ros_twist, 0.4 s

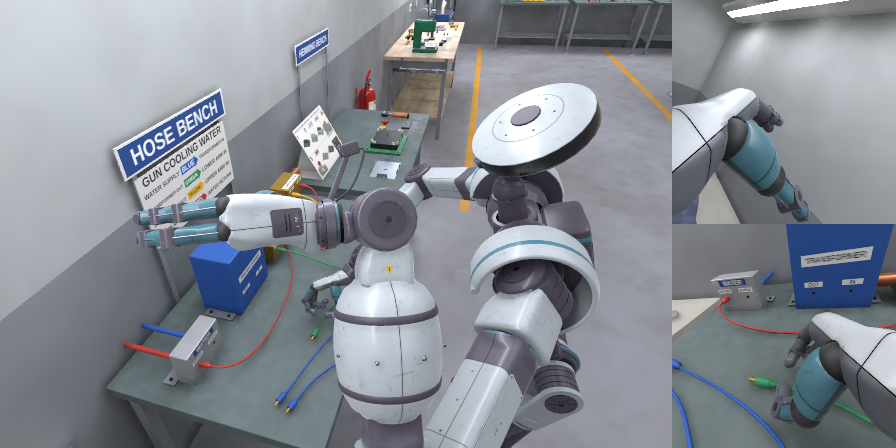R 580 5 40, 4 64 -76, 100 -7 -1, 14, tips 24 34 134, 26 82 135, 9 55 93. L 569 493 755, 95 -16 -28, -27 -87 -41, 119, tips 21 14 152, 30 -130 154, 6 -130 154. Base. Camera 255 886 1058, 23 -79 -57, -97 -26 -4

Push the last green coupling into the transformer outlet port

right_twist: {linear: {x: 0.011, y: 0.071, z: -0.036}, angular: {x: -0.01, y: -0.03, z: 0.00}}
right_gripper: {position: 0.014}
right_thumb: {thumb_x: 0.000, thumb_y: 0.000, thumb_z: 0.000}
right_index: {index_x: 0.000, index_y: 0.000, index_z: 0.000}
right_middle: {middle_x: 0.000, middle_y: 0.000, middle_z: 0.000}
left_twist: {linear: {x: 0.000, y: 0.000, z: 0.000}, angular: {x: 0.00, y: 0.00, z: 0.00}}
left_gripper: {position: 0.119}
left_thumb: {thumb_x: 0.000, thumb_y: 0.000, thumb_z: 0.000}
left_index: {index_x: 0.000, index_y: 0.000, index_z: 0.000}
left_middle: {middle_x: 0.000, middle_y: 0.000, middle_z: 0.000}
cmd_vel: {linear: {x: 0.000, y: 0.000}, angular: {z: 0.000}}
